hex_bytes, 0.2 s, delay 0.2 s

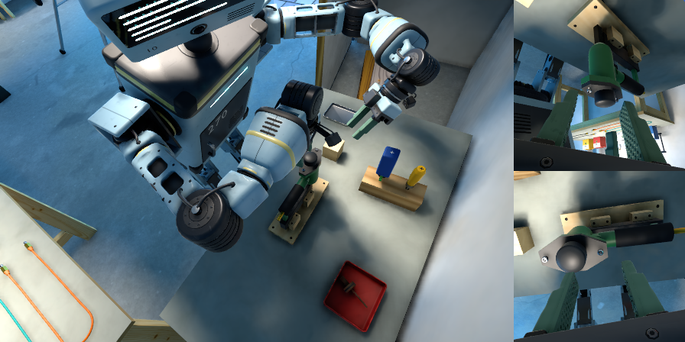R 36 619 415, 1 100 0, -48 1 -88, 47. L 188 629 497, -63 75 -21, 6 -22 -97, 46. Base. Camera 1673, -13 85 51, 99 15 0

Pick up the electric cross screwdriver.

80080080080080080092592D85B7D29549DC9927E2800800800
